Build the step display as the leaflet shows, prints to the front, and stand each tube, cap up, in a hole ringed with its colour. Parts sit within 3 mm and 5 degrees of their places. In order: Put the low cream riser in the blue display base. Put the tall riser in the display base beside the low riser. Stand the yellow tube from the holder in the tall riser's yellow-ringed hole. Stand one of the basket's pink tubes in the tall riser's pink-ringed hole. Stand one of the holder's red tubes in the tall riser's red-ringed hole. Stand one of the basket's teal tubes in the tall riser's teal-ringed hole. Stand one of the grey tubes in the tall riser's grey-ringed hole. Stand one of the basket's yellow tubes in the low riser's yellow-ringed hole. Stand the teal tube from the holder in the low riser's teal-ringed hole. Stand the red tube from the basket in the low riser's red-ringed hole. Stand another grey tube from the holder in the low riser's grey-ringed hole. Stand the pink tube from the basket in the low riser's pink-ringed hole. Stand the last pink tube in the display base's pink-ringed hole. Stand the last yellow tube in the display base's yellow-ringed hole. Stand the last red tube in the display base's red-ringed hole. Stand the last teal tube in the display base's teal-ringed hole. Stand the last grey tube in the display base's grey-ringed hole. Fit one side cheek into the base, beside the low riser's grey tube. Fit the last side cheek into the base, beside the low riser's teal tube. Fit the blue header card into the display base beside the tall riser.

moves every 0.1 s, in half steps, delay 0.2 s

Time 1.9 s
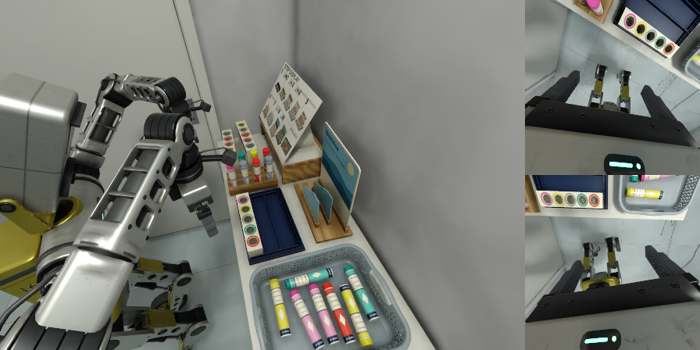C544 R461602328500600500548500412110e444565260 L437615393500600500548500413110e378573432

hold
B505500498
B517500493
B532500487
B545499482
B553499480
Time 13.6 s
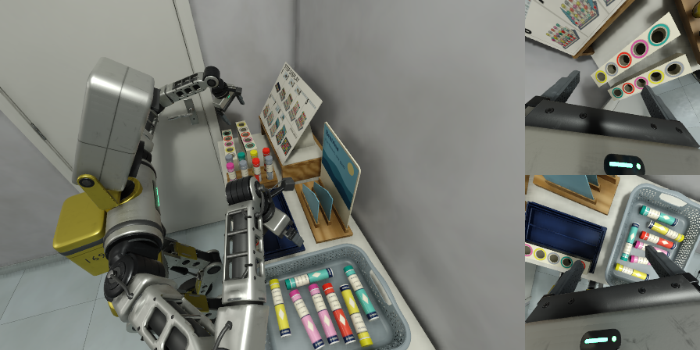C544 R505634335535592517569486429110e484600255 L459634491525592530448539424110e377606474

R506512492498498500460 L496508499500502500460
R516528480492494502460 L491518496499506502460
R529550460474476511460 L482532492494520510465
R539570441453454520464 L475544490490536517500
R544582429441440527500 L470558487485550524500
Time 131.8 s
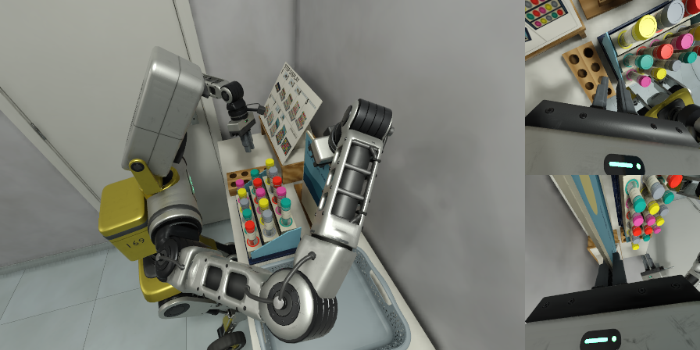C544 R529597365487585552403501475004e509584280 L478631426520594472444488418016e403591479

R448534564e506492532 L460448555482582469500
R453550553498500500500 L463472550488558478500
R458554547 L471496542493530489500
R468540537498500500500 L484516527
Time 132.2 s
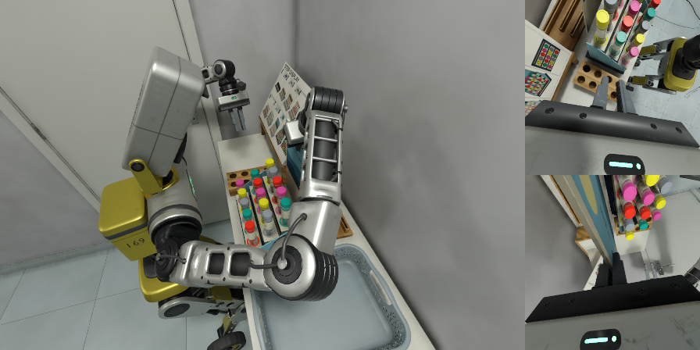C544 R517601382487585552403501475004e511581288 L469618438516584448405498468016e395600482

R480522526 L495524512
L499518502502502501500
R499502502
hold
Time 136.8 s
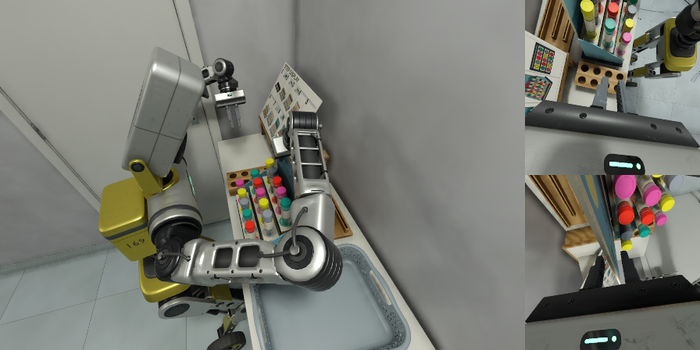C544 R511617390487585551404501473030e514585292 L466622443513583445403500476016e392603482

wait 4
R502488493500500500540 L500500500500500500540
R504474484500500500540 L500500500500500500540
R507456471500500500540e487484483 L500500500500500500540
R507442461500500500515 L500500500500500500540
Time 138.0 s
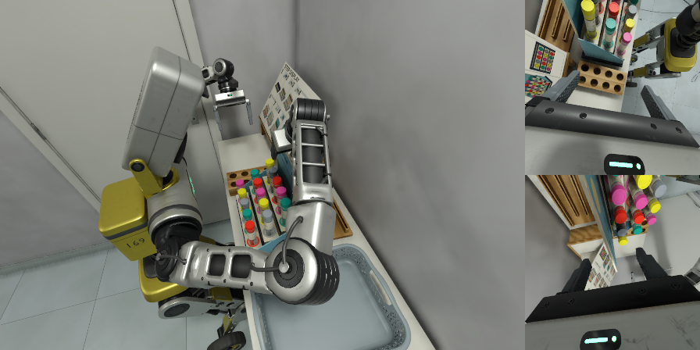C544 R511602376486585551404501473080e509583282 L466622443514583446403500476110e392604482

R450484383
R448492383e451534411
R451498393
R459504409
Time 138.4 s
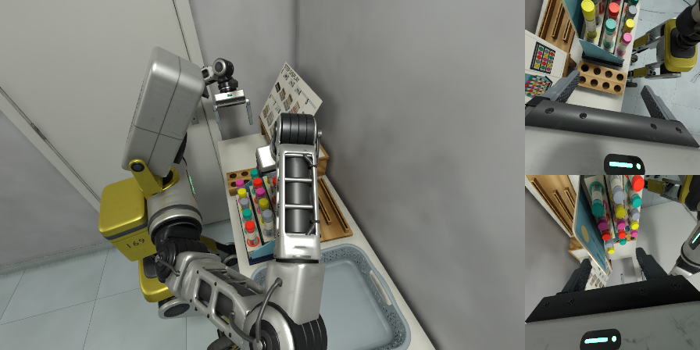C544 R501598351487585551404501474080e500589262 L466621443514583445403500476110e392603482

R472508437
R482508461
R491506482
hold
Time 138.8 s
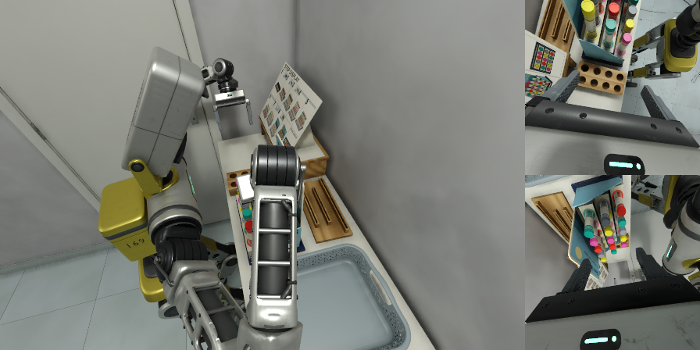C544 R494600336487585551404501473080e493597252 L466622443514583446403500476110e392603482

hold
hold
R501514506498496500460
R504530509497488497460
R505552513493464487460
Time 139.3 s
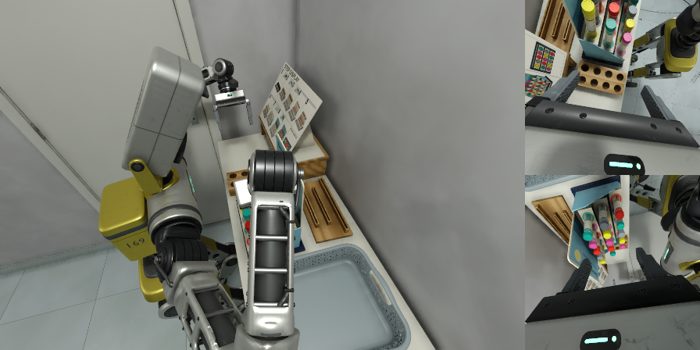C544 R494600336486585551404501473079e493597251 L466622443514583446403500476110e392603482

R508570517488438476480
R509580518485422471500e533490535
R511580518483416471500e537488542
R512580516482414469500e541492550
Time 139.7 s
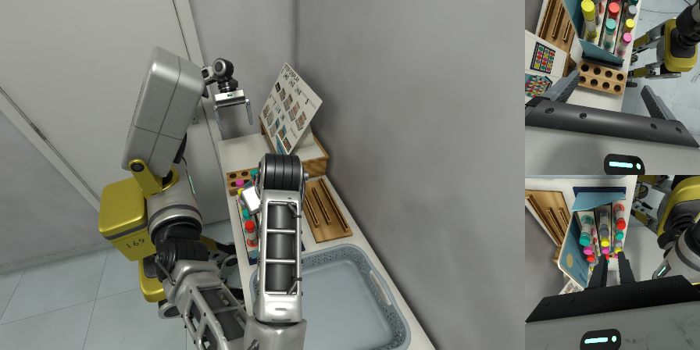C544 R495613339482590539419508442020e498597256 L466621443514583446403500476110e392603482

R514582515482414469500e540494552
R514582515482414469500
R514580515485416471500
R514580513485426475500
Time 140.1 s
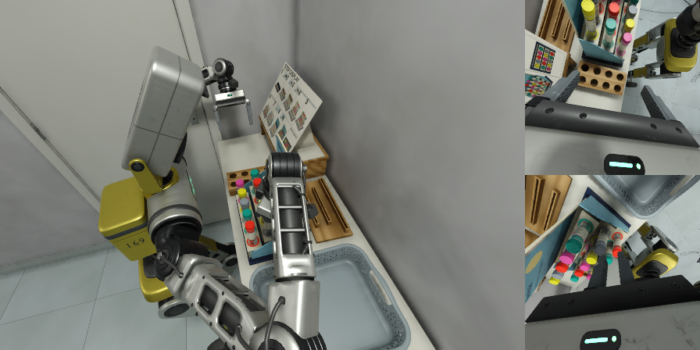C544 R498631342486598514473510404020e507596267 L466622443514583446403500476110e392604482

R511578510489442480500
R506560507495468489500
R503540503
R500520502500500498500
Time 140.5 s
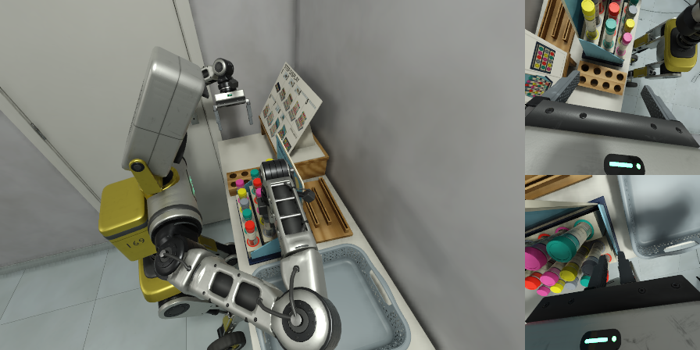C544 R500648345499600500524500403020e513599274 L466622443514583446403500476110e392603482

hold
hold
hold
hold
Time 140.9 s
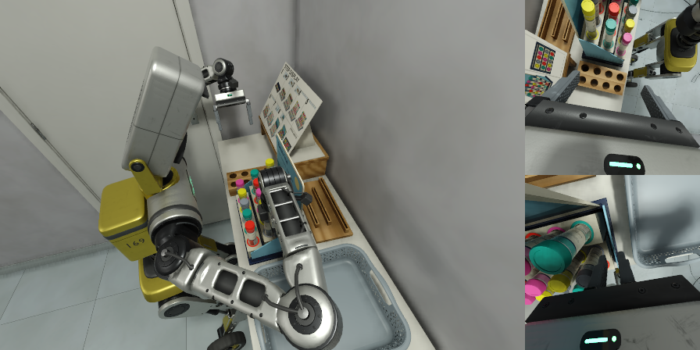C544 R501652346501600500525499403020e513600275 L466622443514583446403500476110e392603482

R502512500
R502528500e501508498
R500542502e504510499
R500546502
R499540502
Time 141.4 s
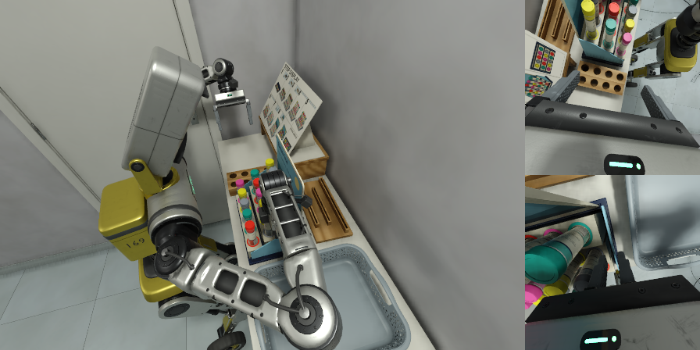C544 R501657346501600500525500403020e514602275 L466621443514583446403500476110e392603482

R499528504
hold
R500504502
R500500500
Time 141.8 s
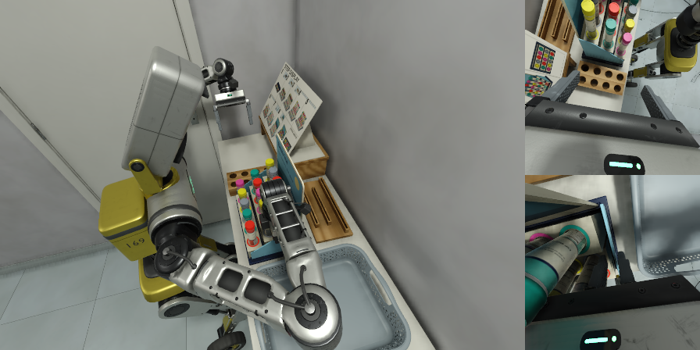C544 R501663346501600500525499403020e515605276 L466622443514583446403500476110e392603482

hold
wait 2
R500500500500500500480
hold
hold
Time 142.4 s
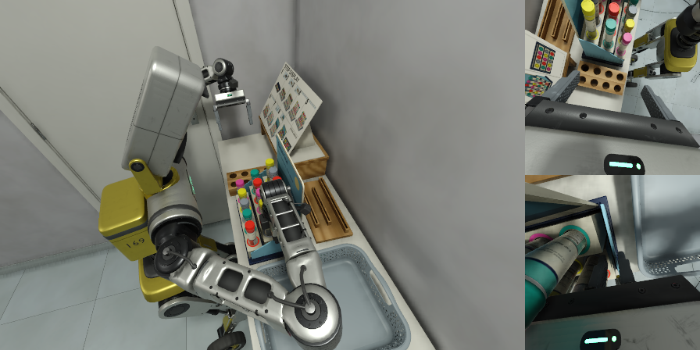C544 R501663346501600500525500403020e515605276 L466622443514583446403500476110e392603482

hold
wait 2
R500500500500500500518
hold
hold
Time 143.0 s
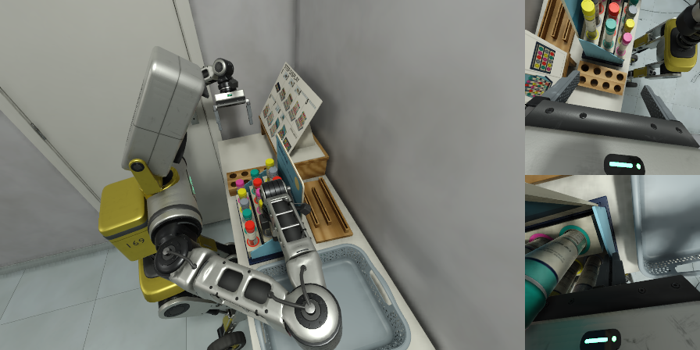C544 R501663346501600500525500403006e515605276 L466622443514583446403500476110e392603482

hold
hold
hold
hold
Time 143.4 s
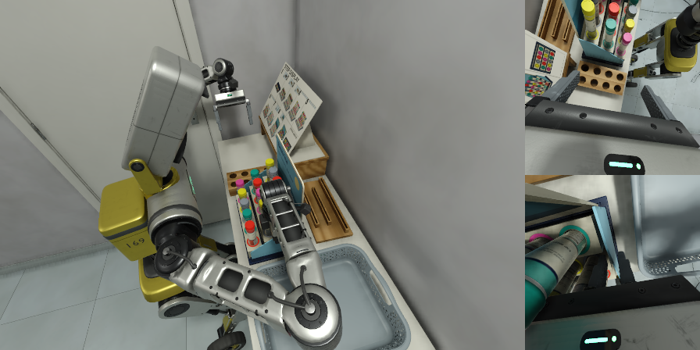C544 R501663346501600500525500403020e515605276 L466622443514583446403500476110e392603482

hold
R500486500
R500468500
R502444500
R502424493
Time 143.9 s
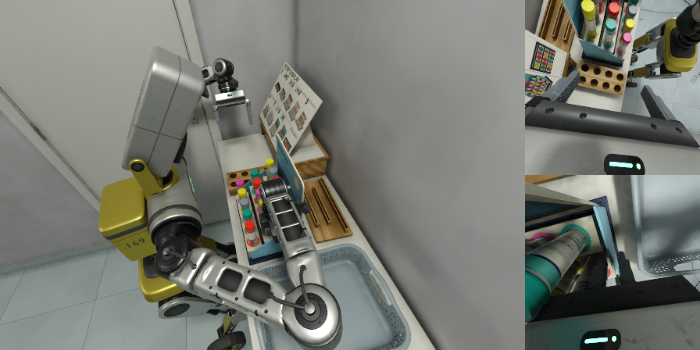C544 R501660346501600500525500403020e514603276 L466622443514583446403500476110e392603482

R506412474
R512410450
R519412427
R523418412
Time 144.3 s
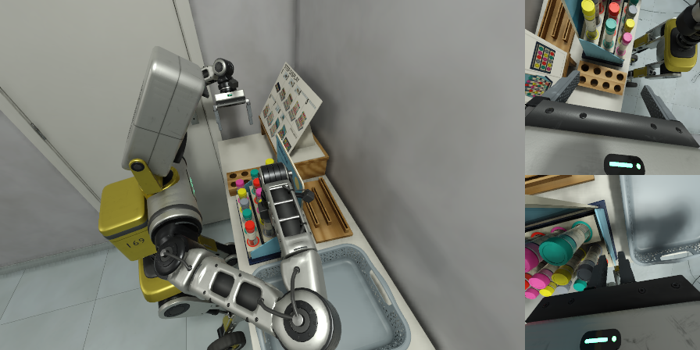C544 R502642341501600500525500403020e510598270 L466622443514583446403500476110e392603482

R523430410e449506434
R521444419
R516464440
R509480463
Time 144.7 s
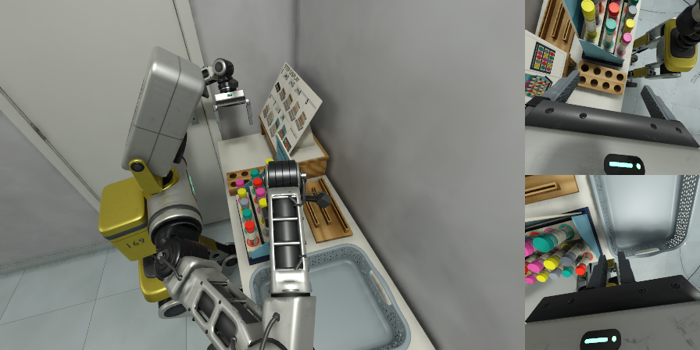C544 R507626322501600501525500403020e499599256 L466622443514583446403500476110e392603482

R506490482
hold
hold
hold
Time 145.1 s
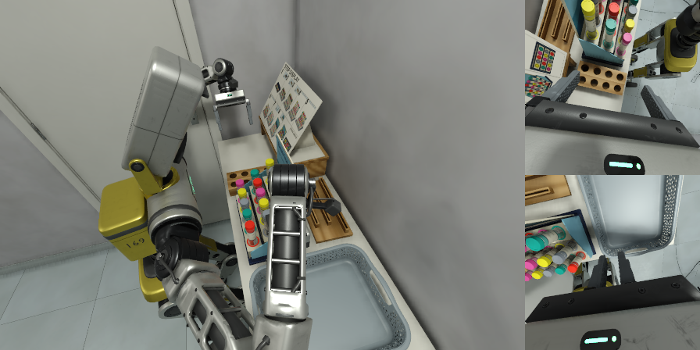C544 R508623317501600500525500403020e497601254 L466622443514583446403500476110e392603482

R500500500500500500540
R500500500500500500540
R500500500500500500540
R500500500500500500520
hold
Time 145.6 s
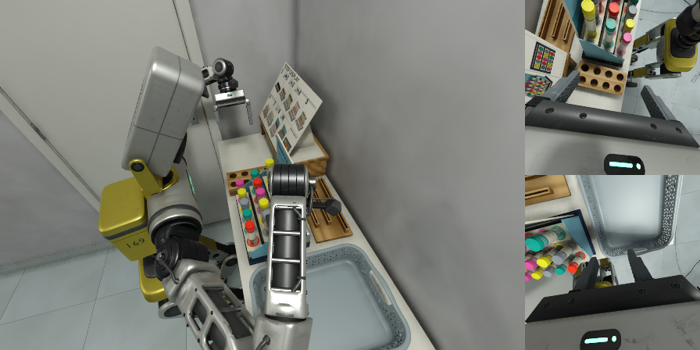C544 R508623317501600500525500403061e497601254 L466622443514583446403500476110e392603482

hold
hold
hold
hold
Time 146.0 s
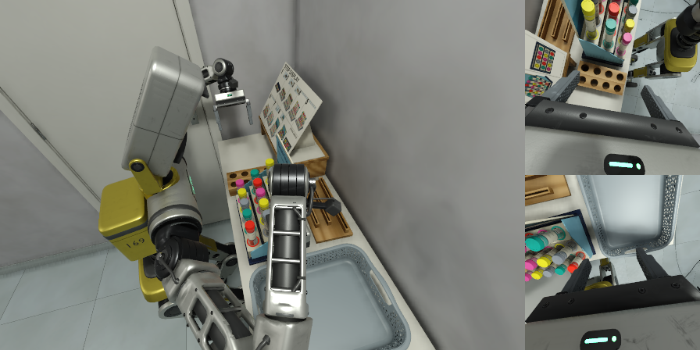C544 R508623317501600500525500403080e497601254 L466622443514583446403500476110e392603482

hold
hold
hold
hold
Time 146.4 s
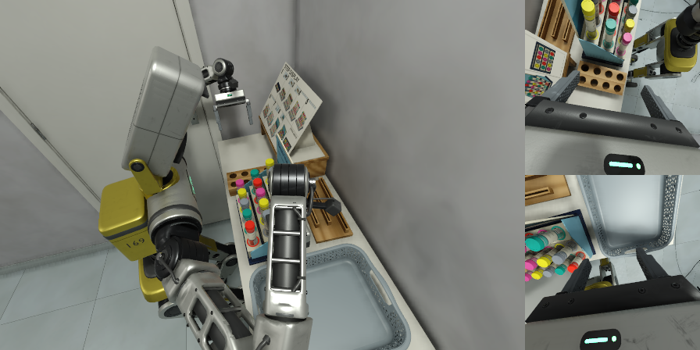C544 R508623317501600500525500403080e497601254 L466622443514583446403500476110e392603482

hold
hold
hold
hold
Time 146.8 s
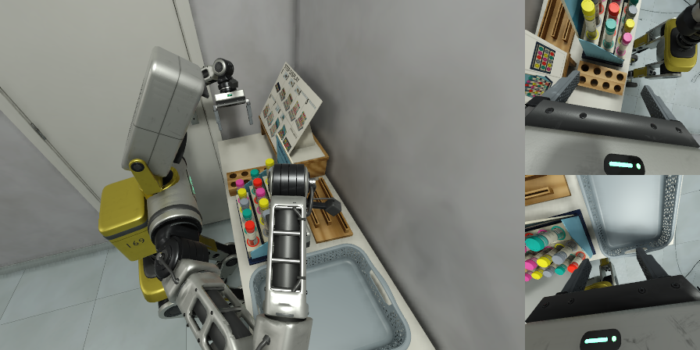C544 R508623317501600500525500403080e497601254 L466622443514583446403500476110e392603482

done
